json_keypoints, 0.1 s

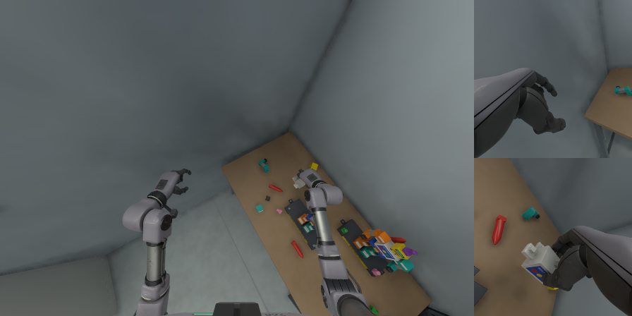R 458 -366 148, 18 -29 -94, 86 51 1, 37, tips 15 20 124, 23 72 125, 5 72 125, -12 42 56, -28 40 51. L 404 214 329, 30 -29 -91, -94 7 -33, 31, tips 15 -14 125, 23 -78 126, 5 -44 74, -11 -40 66, -27 -38 60. Base. Head 0 66. Camera 219 0 980, 41 0 -91, 0 -100 0
{"right": {"points": [436.6, -331.0, 260.4, 433.5, -380.8, 147.6, 482.7, -351.7, 147.9], "thumb": [15.2, 19.8, 124.2], "index": [22.7, 72.0, 124.9], "middle": [5.0, 72.0, 124.9], "ring": [-11.7, 41.8, 55.9], "little": [-27.6, 39.6, 51.4]}, "left": {"points": [367.8, 248.3, 438.6, 379.4, 215.7, 320.9, 427.8, 212.0, 337.9], "thumb": [15.1, -14.4, 124.5], "index": [23.3, -78.3, 125.7], "middle": [5.0, -43.6, 74.3], "ring": [-11.3, -40.4, 66.1], "little": [-27.1, -37.9, 59.7]}, "base": [0.0, 0.0, 0.000], "head": [0.001, 1.152]}

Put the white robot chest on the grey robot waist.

{"right": {"points": [411.7, -330.9, 285.0, 401.8, -376.0, 172.3, 443.0, -365.6, 172.5], "thumb": [16.1, 34.7, 121.2], "index": [21.8, 64.7, 123.3], "middle": [5.0, 64.6, 123.0], "ring": [-11.6, 41.9, 55.6], "little": [-27.3, 39.3, 52.0]}, "left": {"points": [367.8, 248.5, 438.5, 379.2, 216.0, 320.7, 428.1, 212.4, 337.8], "thumb": [15.1, -13.8, 124.5], "index": [23.1, -78.4, 125.7], "middle": [5.0, -43.6, 74.4], "ring": [-11.5, -40.3, 66.2], "little": [-27.4, -37.9, 59.8]}, "base": [0.0, 0.2, 0.000]}
